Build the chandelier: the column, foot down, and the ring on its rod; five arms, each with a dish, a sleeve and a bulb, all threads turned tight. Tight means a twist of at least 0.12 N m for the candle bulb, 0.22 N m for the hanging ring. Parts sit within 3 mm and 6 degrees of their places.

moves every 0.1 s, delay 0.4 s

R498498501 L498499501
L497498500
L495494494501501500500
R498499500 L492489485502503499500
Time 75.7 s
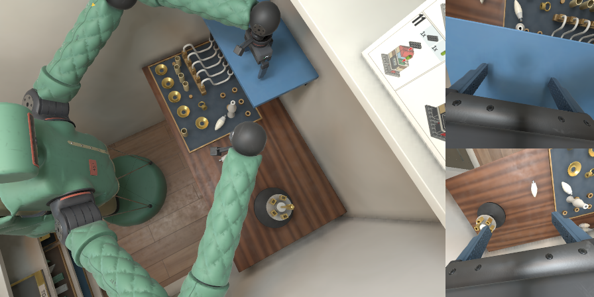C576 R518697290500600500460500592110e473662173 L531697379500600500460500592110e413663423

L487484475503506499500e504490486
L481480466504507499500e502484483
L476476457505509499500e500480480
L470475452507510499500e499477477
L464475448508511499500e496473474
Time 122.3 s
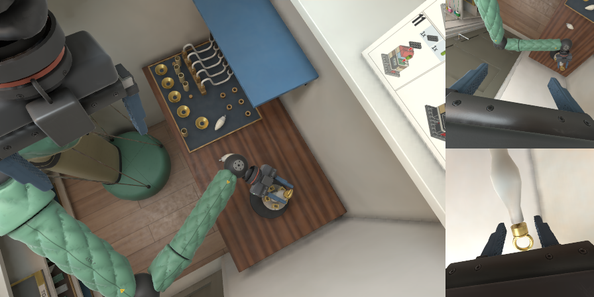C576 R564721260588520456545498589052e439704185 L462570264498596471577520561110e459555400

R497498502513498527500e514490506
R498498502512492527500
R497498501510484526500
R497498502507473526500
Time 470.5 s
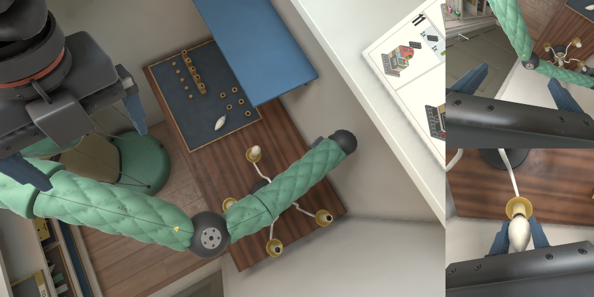C576 R597737298499600499446501584034e489664233 L463570264498596471577520561110e458555399

R498498501499554499500e503505515
R498498500499554499500
R498498500499553499500
R498498501499555500500e503507518
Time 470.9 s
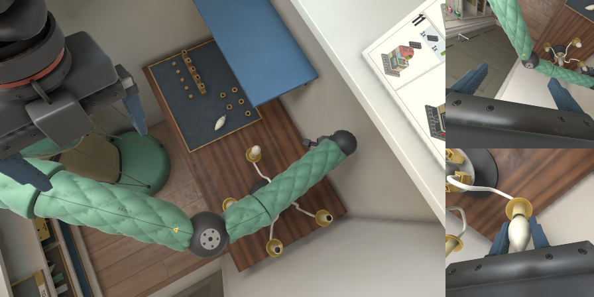C576 R597737298499600499526501597034e489666233 L462570264498596471577520561110e458555399

R498498501499555500500
R498498501499555500500e503505517
R498498501499554500500
R498498501499552499500
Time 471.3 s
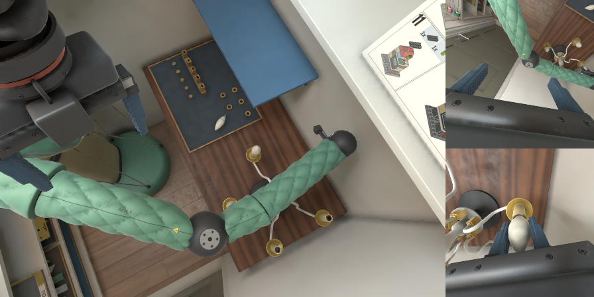C576 R597737298499600499588501547034e488668233 L463570264498596471577520561110e458555399

R498498501499539499500e503504515
R498498501500525500512
R499498501500512500500
hold
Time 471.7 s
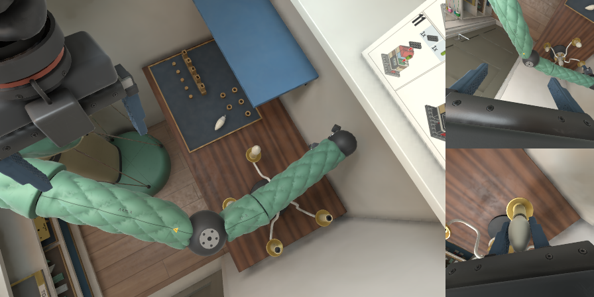C576 R597738298499600499595501467034e487670233 L462570264498596471577520561110e458555399

hold
hold
hold
R498498501500477500500
